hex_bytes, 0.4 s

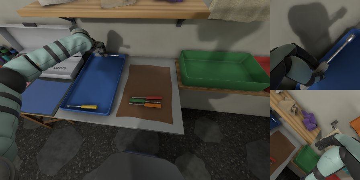R 123 -90 100, 0 100 0, 14 0 99, 81, tips 13 -10 103, 18 89 104, 3 90 105. L -216 390 535, 2 99 13, -14 14 -98, 13, tips 13 -27 104, 16 -52 105, 4 -53 105. Base. Head 9 41. Camera 454, -3 83 55, 100 4 0

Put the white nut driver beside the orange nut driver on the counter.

8008008008008008000008008008008008008008008008009D89F7742800800800FFE800800800800800800800800800800800800800800
